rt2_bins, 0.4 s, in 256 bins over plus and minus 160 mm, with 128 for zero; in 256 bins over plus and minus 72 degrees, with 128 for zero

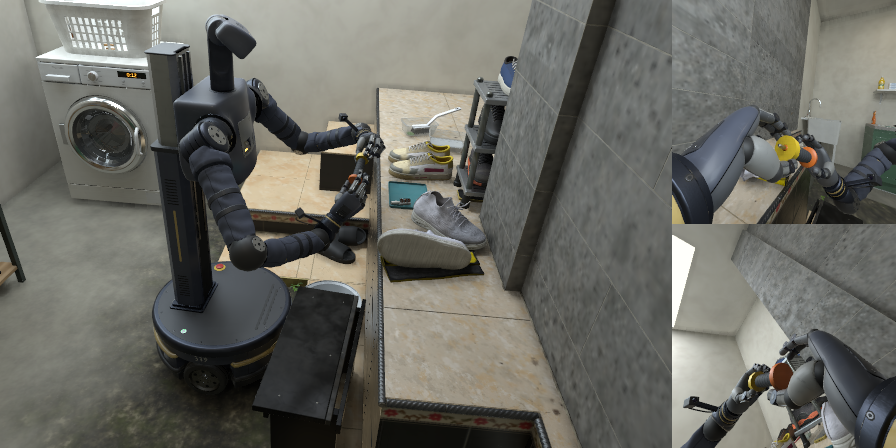R 475 -46 869, 16 92 37, 62 -38 69, 58, tips 15 10 124, 23 83 126, 6 84 126, -10 41 66, -21 39 60. L 490 48 905, -16 -91 -38, -65 39 -65, 33, tips 14 -20 124, 24 -69 125, 6 -69 125, -10 -43 56, -22 -42 51. Base. Camera 566 -1436 1564, -8 85 -53, 99 14 6

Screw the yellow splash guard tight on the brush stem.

0 128 128 128 125 92 114 100 128 128 128 128 128 128 128 128 128 128 128 128 128 128 128 128 128 128 142 174 151 205 128 128 128 128 128 128 128 128 128 128 128 128 128 128 128 128 128 128
